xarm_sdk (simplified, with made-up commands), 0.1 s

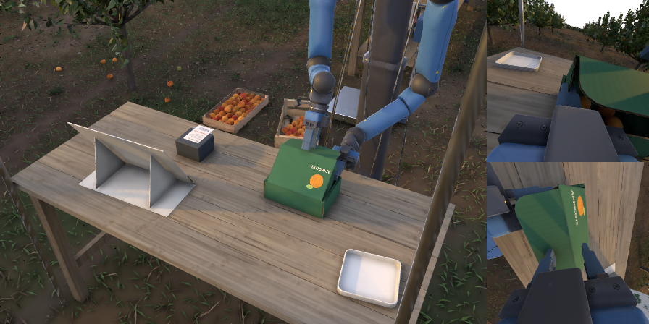R 511 -1 195, 40 4 -92, 91 8 40, 52. L 513 106 110, 99 13 -11, 13 -99 5, 3. Base. Camera 1662 603 1120, -62 -49 -61, -60 80 -3
right.set_servo_cartesian([511.2, -0.5, 195.2, 156.3, -0.4, 95.2])
right.set_gripper_position(474)
left.set_servo_cartesian([512.5, 105.9, 110.4, 156.4, -83.1, 31.2])
left.set_gripper_position(23)
base.move(0.0, 0.0, 0.0)

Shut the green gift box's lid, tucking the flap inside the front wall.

right.set_servo_cartesian([512.1, -1.1, 193.8, 156.0, -0.2, 95.2])
right.set_gripper_position(475)
left.set_servo_cartesian([512.2, 105.4, 111.4, 154.3, -83.1, 33.1])
left.set_gripper_position(36)
base.move(0.1, -0.1, 0.0)
